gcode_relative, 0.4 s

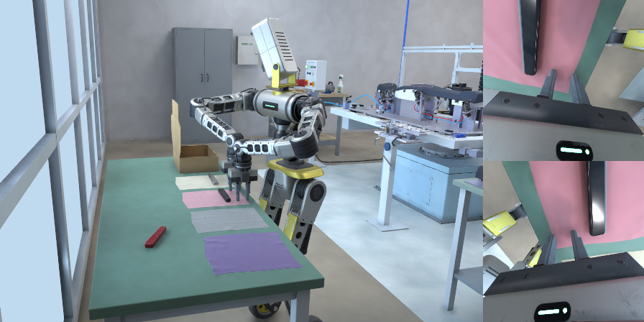R 304 28 19, 0 1 -100, 96 -27 0, 29. L 337 150 17, 0 0 -100, -96 27 0, 28. Base. Camera 1180 1539 580, -50 -83 -25, -86 51 2

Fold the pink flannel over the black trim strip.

T1 G91 G1 X-0.2 Y0.0 Z-2.1
T2 G91 G1 X0.0 Y0.0 Z-2.1
